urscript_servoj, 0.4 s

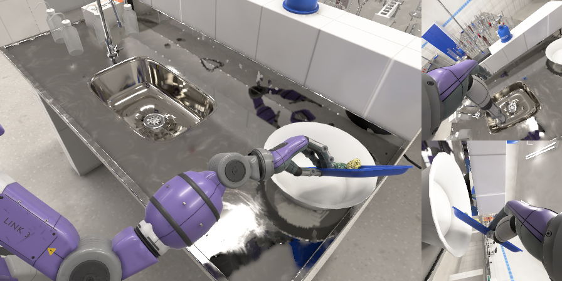R joints 35 48 0 86 -1 -31 -2, 597 -566 1023, 46 -73 -50, 87 26 42, 0, tips 15 42 123, 20 54 126, 6 54 126, -13 56 122. L joints 142 16 -74 85 -97 104 -113, 481 -13 1349, 0 0 -100, -100 0 0, 96, tips 15 12 123, 21 -106 124, 4 -106 125, -13 -107 122. Torso joints 474. Camera 138 -692 1556, 48 49 -73, 72 -70 1
servoj([0.6091, 0.8349, 0.0058, 1.5084, -0.0197, -0.5336, -0.0395]) # right
rq_move(255) # right
set_thumb([0.015, 0.042, 0.123]) # right
set_index([0.020, 0.054, 0.126]) # right
set_middle([0.006, 0.054, 0.126]) # right
set_ring([-0.013, 0.056, 0.122]) # right
servoj([2.4797, 0.2748, -1.2945, 1.4761, -1.6894, 1.8089, -1.9668]) # left
rq_move(0) # left
set_thumb([0.015, 0.012, 0.123]) # left
set_index([0.021, -0.106, 0.124]) # left
set_middle([0.004, -0.106, 0.125]) # left
set_ring([-0.013, -0.107, 0.122]) # left
set_torso([0.474])

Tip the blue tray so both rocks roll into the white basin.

servoj([0.6503, 0.8019, -0.0640, 1.4650, -0.2482, -0.4665, -0.1521]) # right
set_thumb([0.016, 0.068, 0.110]) # right
set_index([0.020, 0.031, 0.114]) # right
set_middle([0.005, 0.043, 0.120]) # right
set_ring([-0.011, 0.046, 0.118]) # right
servoj([2.4790, 0.2766, -1.2944, 1.4781, -1.6890, 1.8088, -1.9664]) # left
